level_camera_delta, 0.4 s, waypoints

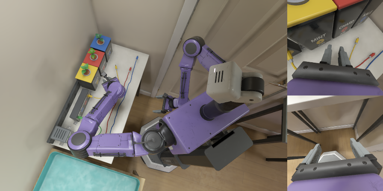R 184 1149 340, -66 74 14, 22 0 98, 94. L -145 1045 460, -37 72 59, 85 0 53, 25. Base. Camera 1967, 8 94 33, 100 -8 0

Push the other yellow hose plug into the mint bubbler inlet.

R500500500 L550516611504538501500 B500500500
